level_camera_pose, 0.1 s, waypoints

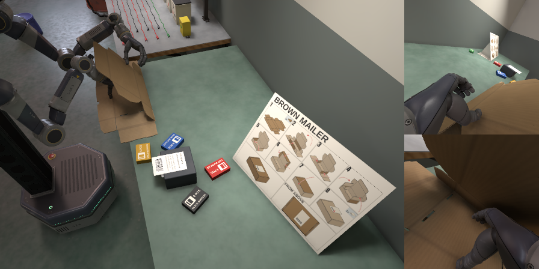R -376 824 939, 3 100 1, 94 -3 34, 96, tips 16 -11 122, 21 106 124, 4 107 125, -13 106 122, -28 104 102. L -327 730 1054, -7 55 -83, -100 0 8, 41, tips 17 -19 124, 21 -75 125, 4 -75 125, -12 -76 122, -28 -77 110. Base. Camera 838, 0 77 64, 100 0 0
R406706485503600501594497534096t500500500i500500500m500500500r500500500l500500500 L418682514493555417400500508041t500500500i500500500m500500500r500500500l500500500 B500500500

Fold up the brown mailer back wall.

R406708484500600500594500534089t500504501m500487502 L427680523499550413400500501047t497505501i500501500 B501500500
